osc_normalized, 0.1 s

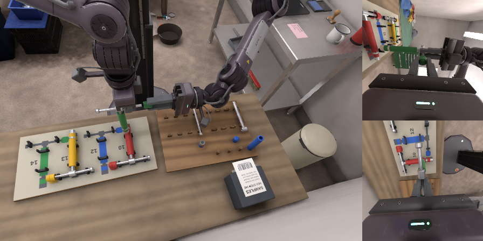R 428 -73 1018, 0 0 -100, -100 0 0, 7. L 427 -6 1016, 1 -100 1, 0 1 100, 20. Base. Camera 754 -50 1522, -44 21 -87, 23 97 11

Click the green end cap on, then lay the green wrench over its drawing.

[0.000, 0.000, 0.000, 0.000, 0.000, 0.000, 1.00, 0.004, -0.025, -0.001, 0.000, 0.000, 0.000, 1.00, 0.000, 0.000, 0.000]
